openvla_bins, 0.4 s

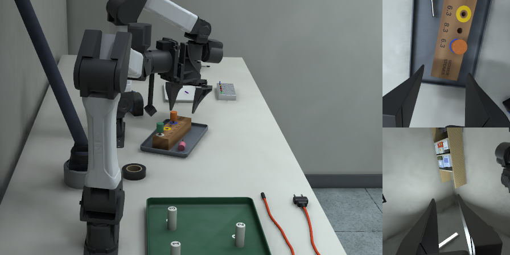R 3 -135 1652, 79 -12 61, -61 -29 74, 36. L -27 -57 1906, -10 99 12, -94 -13 32, 68. Camera 744, 4 -93 -38

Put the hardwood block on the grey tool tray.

128 128 128 128 128 128 121 131 104 125 128 128 126 231
